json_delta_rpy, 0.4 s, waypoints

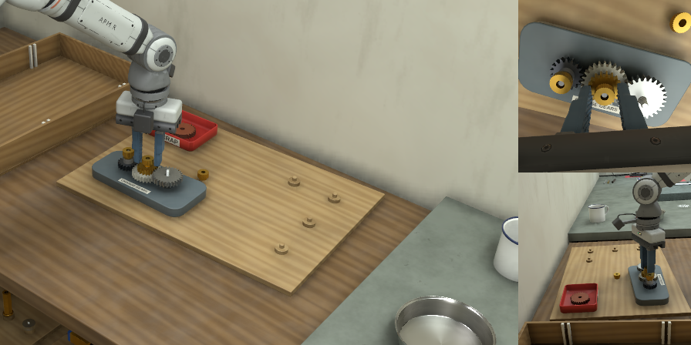R 599 -126 80, 0 1 -100, 40 -92 -1, 27. Base. Camera -466 -998 948, 72 43 -54, 55 -83 9

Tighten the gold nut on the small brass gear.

{"arm": {"position": {"x": 0.3, "y": 0.0, "z": -0.2}, "rotation": {"roll": 0.0, "pitch": 0.0, "yaw": 47.8}}}
